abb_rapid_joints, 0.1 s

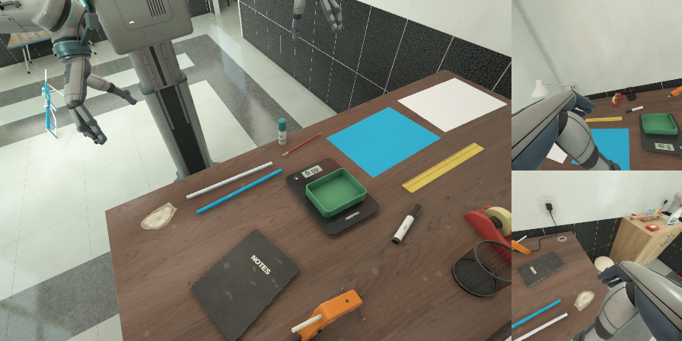R joints 120 75 66 139 36 97 -79, 463 -192 283, 23 41 -88, 58 -79 -21, 93, tips 15 -10 122, 21 103 119, 4 105 123, -13 105 119, -28 101 98. L joints 167 -12 -31 141 -52 41 54, 478 346 326, 43 -14 -89, -81 -49 -31, 93, tips 15 10 122, 21 -103 119, 4 -105 123, -13 -106 119, -28 -102 98. Torso joints 817. Camera 1042 -136 624, -60 28 -75, 50 86 -8
T_ROB_R: MoveAbsJ [119.7,74.8,65.7,139.2,35.5,97.4,-79.2], vmax, fine, tool0;
T_ROB_R: g_MoveTo 93.1;
T_ROB_R: Set_thumb [14.8,-9.7,122.0];
T_ROB_R: Set_index [21.3,103.4,119.1];
T_ROB_R: Set_middle [3.9,105.1,122.9];
T_ROB_R: Set_ring [-12.6,105.3,119.5];
T_ROB_R: Set_little [-28.4,101.5,98.4];
T_ROB_L: MoveAbsJ [167.5,-11.9,-31.4,141.4,-52.3,41.5,53.6], vmax, fine, tool0;
T_ROB_L: g_MoveTo 93.1;
T_ROB_L: Set_thumb [15.0,9.7,122.0];
T_ROB_L: Set_index [21.3,-103.4,119.1];
T_ROB_L: Set_middle [4.0,-104.9,122.9];
T_ROB_L: Set_ring [-12.6,-105.6,119.4];
T_ROB_L: Set_little [-28.3,-101.5,98.4];
Set_torso [816.7];

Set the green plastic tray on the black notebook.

! wait
